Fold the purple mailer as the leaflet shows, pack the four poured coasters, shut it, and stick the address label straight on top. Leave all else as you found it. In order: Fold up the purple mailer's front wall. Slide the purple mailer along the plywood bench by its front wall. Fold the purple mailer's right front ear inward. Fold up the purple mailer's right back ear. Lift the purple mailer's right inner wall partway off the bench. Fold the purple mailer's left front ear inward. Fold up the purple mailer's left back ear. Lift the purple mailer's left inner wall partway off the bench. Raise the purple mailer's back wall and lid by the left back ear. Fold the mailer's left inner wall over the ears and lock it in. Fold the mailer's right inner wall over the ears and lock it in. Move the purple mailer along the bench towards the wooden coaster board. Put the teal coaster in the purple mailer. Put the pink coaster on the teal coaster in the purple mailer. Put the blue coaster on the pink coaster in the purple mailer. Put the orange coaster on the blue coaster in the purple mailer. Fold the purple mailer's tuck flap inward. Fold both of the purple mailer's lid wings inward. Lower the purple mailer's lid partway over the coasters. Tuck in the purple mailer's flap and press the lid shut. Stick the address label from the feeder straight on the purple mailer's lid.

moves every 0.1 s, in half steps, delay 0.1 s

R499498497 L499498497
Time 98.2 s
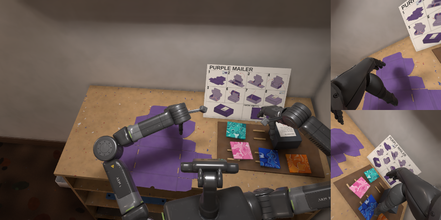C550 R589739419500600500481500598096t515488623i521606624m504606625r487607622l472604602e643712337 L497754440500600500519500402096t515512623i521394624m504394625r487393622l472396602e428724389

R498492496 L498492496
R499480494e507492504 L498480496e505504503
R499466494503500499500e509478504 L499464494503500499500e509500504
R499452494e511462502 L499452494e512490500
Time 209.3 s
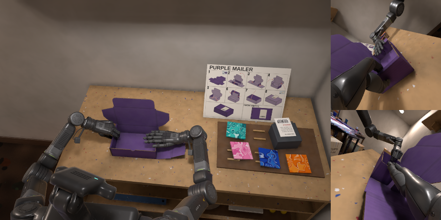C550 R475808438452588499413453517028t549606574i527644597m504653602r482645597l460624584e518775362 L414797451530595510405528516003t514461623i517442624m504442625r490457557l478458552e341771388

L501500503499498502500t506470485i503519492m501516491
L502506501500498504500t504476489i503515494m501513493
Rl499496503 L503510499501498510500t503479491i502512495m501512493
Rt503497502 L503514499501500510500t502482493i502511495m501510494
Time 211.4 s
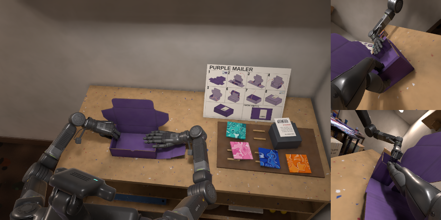C550 R475808437452588497413454518028t550605574i527644597m504653602r482645597l460622585e517775362 L414798451527596512404525516004t516461623i523443625m507442625r490456556l478458551e342770388

Rt503498503l500497504 Lt502478491i498511496m499511494
L499544497t505467482i497517492m498517490
Rt500498503 L498540499491502503500t505464479i497519491m498519489
L498538499
Rt501498502 L498534499t505464479
hold
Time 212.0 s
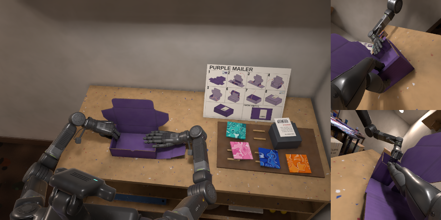C550 R475808437452588498413453517028t549605575i527644597m504653602r482645597l460623585e518775362 L414798451527596512405525516003t516461623i526443624m508443625r489457556l478458551e342770388

Rt501499502
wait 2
Rt502498502
L498536499
L498538499
L498542499
L498544499
hold
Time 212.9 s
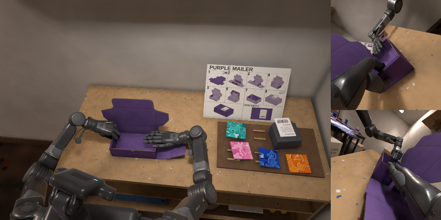C550 R475808437453588498413454517028t549606574i527644597m504653602r482645597l460623585e518775362 L414798451527596512405525516003t516461623i526443624m507443625r489457556l478458551e342770388

Rt502498502
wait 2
Rl501497504 Lt504466481i494516493m498517490
Rt501499502 Lt503473487i495513495m498513493l500500499
Rt502498502 Lt502480492i496509497m500510495r500500499
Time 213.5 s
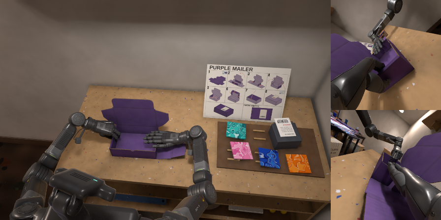C550 R475808437453588498413454517028t549605574i527644597m504653602r482645597l460624584e517775362 L414798451527596512405525516003t516461623i524443625m505443625r489456556l478458551e342770388

Rt501499502 Lt501486495i498507497m501508496
Rl501495505 Lt501489496i499506498m500506497
Rt502498502 L498544499492500505500t501491497i499505498m499505497r500501500
Rt502498502 Lt501492498i499504499m500504498
Rt502498502 L498546499t500493498i499503499
Rl500498503 Lt500494498m500503498
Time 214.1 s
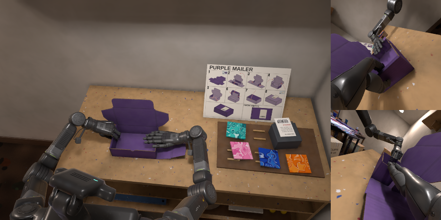C550 R475808437453588498413454517028t549606574i527644597m504653602r482645597l461622586e517775362 L414798451527596512405525517005t516462623i523442625m506442625r489456555l477458550e342770388

Lm500503499
Lt500495499i500503499l501500501
Rl500496504
Lt500495499i500502499
Rt502498502 L497544498t500497499i500501499m500501499
Rt501499503 L498536499491500506500t500500499i499500500m500499500l500500499
Rt503498503l500497504 L498530499490500508500t500501500i500499500
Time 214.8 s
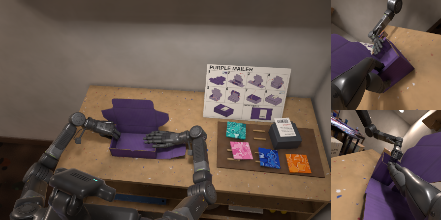C550 R475808437453588498413454517028t549606574i527644597m504653602r482645597l460622586e517775362 L414798451527595512405525517007t516463624i524441625m507442625r489456555l478458551e342771388

Rt501498503 L501522498t500501500i500499500m500499500
Rl500497503 L501518498493500507500t500502500i500498500m500498500r500500501
Rt502498502 L501516498495500508500i500498500m500498500l500500501
Rl499497503 L503514499495500508500m500498500
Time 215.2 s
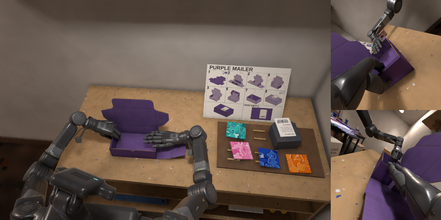C550 R475808437452588498413454517028t549606574i527644597m504653602r482645597l461622586e518775362 L414798451525596511404523516011t515465623i524439625m507440625r490457555l477459550e342770389

Rt502498503l499497503 L503512499
Rt501498503l499497504 L503510499496500507500
hold
Rl499497503 L501508498498502506500
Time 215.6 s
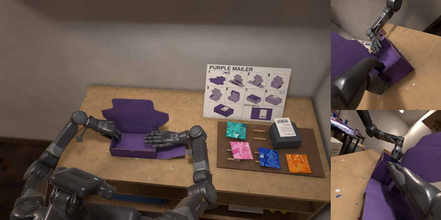C550 R475808437452588498413453517028t550606574i527644597m504653602r482645597l460623585e518775362 L414798451521597510403519516013t515466623i524438625m507438625r490456555l477458551e343769390

Rl499497503 L501506498r500499501
L501506498497500505500
Rl499498503
L501506498499500502500
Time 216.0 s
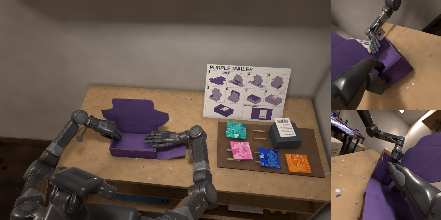C550 R475808437452588498413453517028t550606574i527644597m504653602r482645597l460623585e518775362 L414798451519598510403517516013t515466623i524438625m507438625r490456556l477458551e343768390

Rl499497504
hold
Lr499501500
Rl499494506 L500504500
L500502500
L500500500
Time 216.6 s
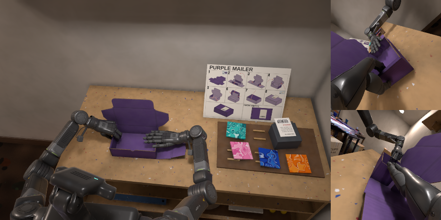C550 R475807438452588499413453517028t550605575i527644597m504653602r482645597l460624584e518775362 L414798451519598510403517516013t515466623i524438625m507438625r489456556l477458551e343768390

Rl499497503 L501498498r500500499
Rl499497503 L501496498
Rl499498503 L500494500t500502500i500499500m500499500r501500503l501501503
Lt500503501r501502506
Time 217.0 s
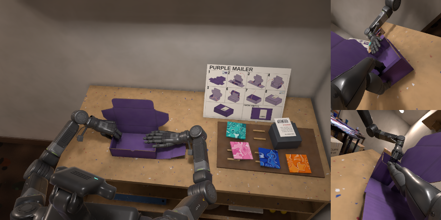C550 R475808437452588498413453517028t550606574i527644597m504653602r482645597l460622586e518775362 L414798451518598509403517516013t515466623i524438625m507438625r489456556l477459551e343768390

Rl499497503 L502498501r501503507l501502506
Lt500502501r500501504l501500504
Lr500500502
Rl499497503 Lr500500502l500500502
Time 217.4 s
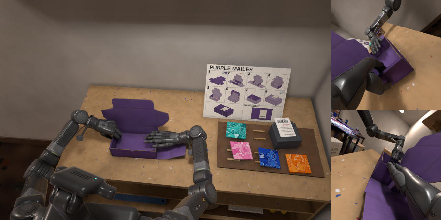C550 R475808437452588498413453517028t550606574i527644597m504653602r482645597l460622585e518775362 L414797451519598509403517516017t515469624i524438625m507437625r490459563l478460556e343768390

Rt500498504l499497504 Li500499501
hold
Rl499497504 L499502502m499500500r500501501l501500501
hold
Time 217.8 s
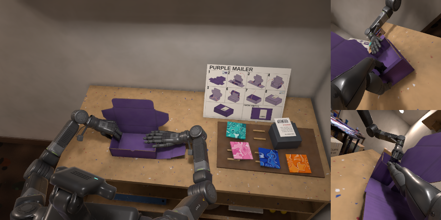C550 R475808437452588498413453517028t550606575i527644597m504653602r482645597l460623585e518775362 L415797451519598509403517516019t515470624i524436626m507436625r490459565l478460558e343768390

Rt500498503l499496504 Li500502499r500501501
Rt501498503 Ll500501501
Lm500501500r500500501
Rt502497503
Rt503497503 Lt500495500i500501500
L500506500
Lt500495500
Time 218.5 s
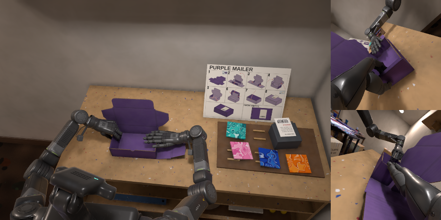C550 R475808437452588498413453517028t551605574i527644597m504653602r482645597l460622585e518775362 L414797451519598510403517516018t515469625i524435626m506436626r490460566l478461560e343768390

Rt503497503 Lt500495500
Rt501498503 Lt500497499i499503499m500503499
Lt500493497i499506498m500505498r500500498l501499498
Rl499498503 L500506500t501490496i499507498m500506497r500500497
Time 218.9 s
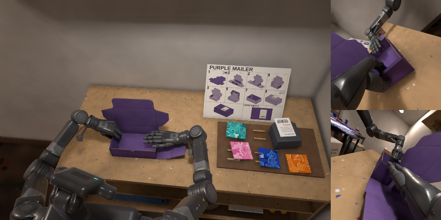C550 R475808437452588498413453517028t551605574i527644597m504653602r482645597l460622585e518775362 L414797451519598510403517516014t515465625i524435626m506436626r490460566l478461560e343768390

Rt502497503 Lm500505498r500500497l501500497
Rt503497503 Li499504499m500503499r500500497l501500497
Rt502498502 Lt501491497
Rt503498502l500494506 Lr500500497l500500498
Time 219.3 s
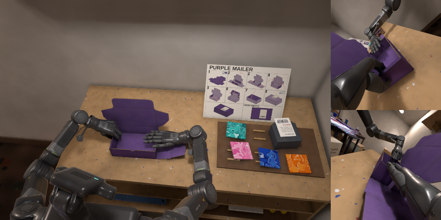C550 R475807438452588498413453517028t551605575i527644597m504653602r482645597l460625583e518775362 L414798451518598510403517516008t515463624i523440625m506440624r490459562l479461557e343768390

Li500502500l500500498
Lr500499497l500500498
Ll500499498
Rl499498503 Lr500499497l500499498
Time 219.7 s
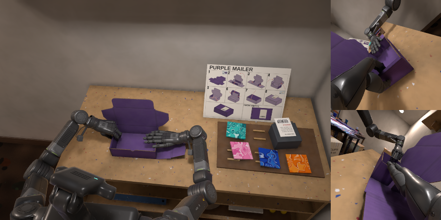C550 R475808438452588498413453517028t551605574i527644597m504653602r482645597l460622586e518775362 L414798451518598510403517516008t515462623i523440625m506440624r490458559l479460554e343768390

Rt502497503
Lr499499498l500499499
Rl499496504 Ll500499499
Rt501498503
Li500503499r500500499
Rt501498503 L503504499
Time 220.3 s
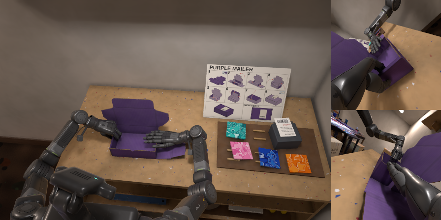C550 R475808438452588498413453517028t551605574i527644597m504653602r482645597l460622585e518775362 L414798451518598510403517516007t515462623i523440625m506440624r489457557l478459551e343768390

Rt500499503l499497504 L503506499
L503508499
Rt500498503l499497504 L503510499
Rl499497504 L503512499i499501500
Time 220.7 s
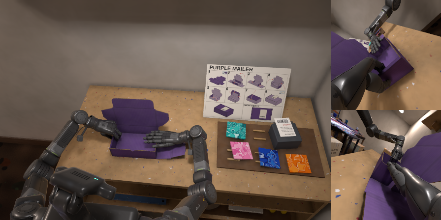C550 R475808437452588498413453517028t551605575i527644597m504653602r482645597l460624584e518775362 L414798451518598510403517516007t515462623i524441625m506440624r490457556l478459551e343768390

Rt501498502l499495505 L503514499
Rt502498502l499494506 L503516499
L503518499t500492498i500502499
Rl499497503
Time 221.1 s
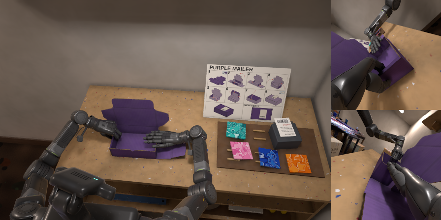C550 R475808437452588498413453517028t550605574i527644597m504653602r482645597l460622586e518775362 L414798451519598510403517516007t515462623i523440625m506440624r490456556l478459551e343768390

Rt501498502 Lm500501500
Rl500497503
Rl500497503
Rt501499503
Rt502498503l500499502
Rt501498503
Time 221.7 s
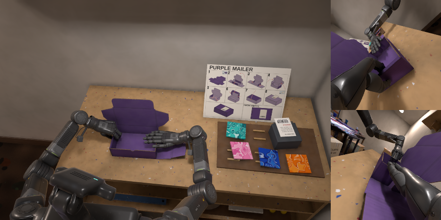C550 R475808437452588498413453517028t549606574i527644597m504653602r482645597l460621586e518775362 L414798451519598511403517516007t515462624i523441625m506440624r490456556l478459551e343768390

Rt500498503l500497503
Rt499499503l500496504 L503518499497500505500t501485494i499505498m500504498r500501500
L503518499498500511500t501482493i499506498m499506498
L506518499497500515500t501482493i499507498
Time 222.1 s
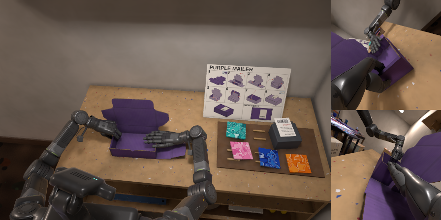C550 R475808437452588498413453517027t549606574i527644597m504653602r482645597l460622586e518775362 L414798451517598511403515516005t515461623i523441624m506441624r490457556l478459551e343768390

Rt502497503 L506518499499500516500e503490509
Rl499498503 L506520499499500516500m500506498e505490508
Rt502497503 L506520499499500516500
Rt503497503 L506520499497500515500
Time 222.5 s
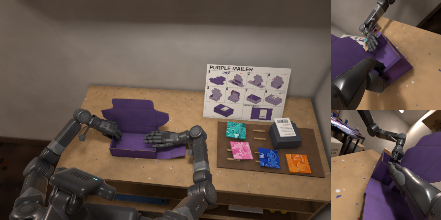C550 R475808437452588498413453517028t550606574i527644597m504653602r482645597l460623585e518775362 L414798451507599513401505516004t515461623i523441624m506442624r490457555l478459551e343766392

Rt502498503 L506522499499500513500m500505498
L506522499498500511500
Rt501498503 Lt502483493m500506497
L503520499
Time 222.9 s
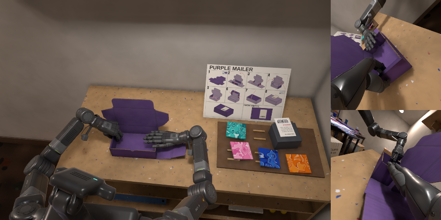C550 R475808437452588498413453517028t550605574i527644597m504653602r482645597l460624584e518775362 L414798451500599514401498516004t515461623i523441624m506442624r490457555l478459551e345764393

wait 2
L503524499
Rt501498503 L503526499
Rl500496504 L503530499
L503532499
Rl500496504 L503536499
L501538498
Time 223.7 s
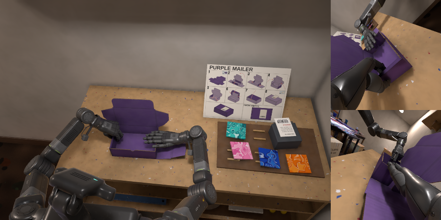C550 R475808437452588498413454517028t549606575i527644597m504653602r482645597l460621586e518775362 L415799451501599515401498516004t515462623i523442624m506443623r490457554l478459551e345764393

L501540498
L501542498
Rt501498502 L501544498
hold
Rl501498503
hold
Rt503498502l501498503
Rt501499502
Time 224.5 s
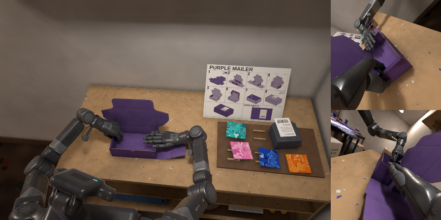C550 R475808437452588498413454517028t548605574i527644597m504653602r482645597l460623585e517775362 L415799452501599515401498516004t516462623i523443624m506443623r490457554l478459551e345764393

Rt502498502
Rt501499502l500497503 L499536497t503472487i498510496m499509496
L499524497t504468484i498512495m499511495r500500502
Rl500497504 L499520497t504468484
Rt501498503 L499518497
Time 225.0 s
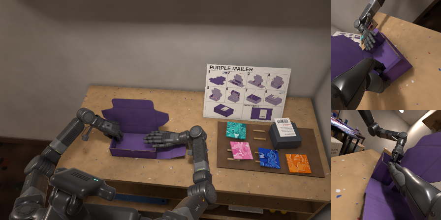C550 R475808437452588498413453517027t549606574i527644597m504653602r482645597l461623585e518775362 L415799452500599514401498516003t516462623i523443624m505444623r490457554l478459551e345764393

Rt501498503
Rl499495506 Li498513495
Rl499494506 L501520498
Rl499494507
Rl499495505
Rl499497503
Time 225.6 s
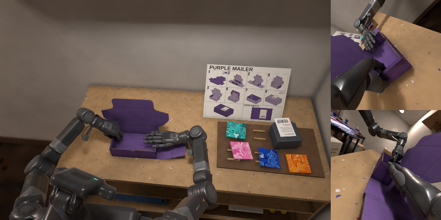C550 R475807437452588498413453517028t550605575i527644597m504653602r482645597l460623585e518775362 L415799451500599514401498516003t516462623i524443624m505443623r490457554l478458551e345764393

Rl499497503
Rl500497503
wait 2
R500510496
R500500496495502497500
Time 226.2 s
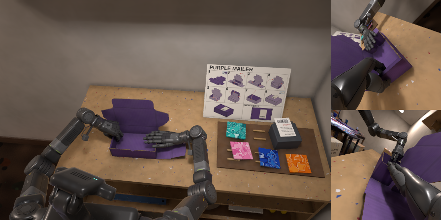C550 R475808437452588498413453517028t550606574i527644597m504653602r482645597l460622586e518775362 L415799451500599514401498516003t516462623i524443624m505443623r490457554l478459551e345764393

R499490497495504497500
R499478497t501499501
R502458497t502499500e519488496
R503440495t504500498l500502498
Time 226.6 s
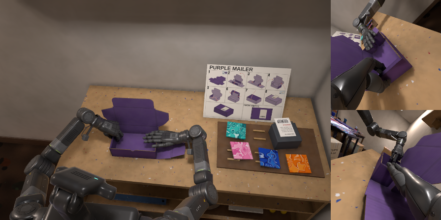C550 R475806437454589497413455520029t550604576i527644597m504653602r482645597l460620589e519775361 L415799452500599514401498516003t516462623i524443624m505444623r490457554l478459551e345764393

R503430495t505500498l500503497
R503434495l500503497
R502458497
R501484498
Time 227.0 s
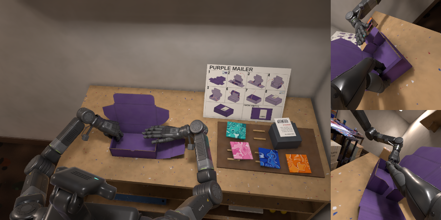C550 R475793436454589497413456520029t555604575i527644597m504653602r482645597l460622586e523772361 L415799452500599514401498516003t516462623i524443624m505444623r490457554l478459551e345764393

hold
hold
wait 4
R501502503
hold
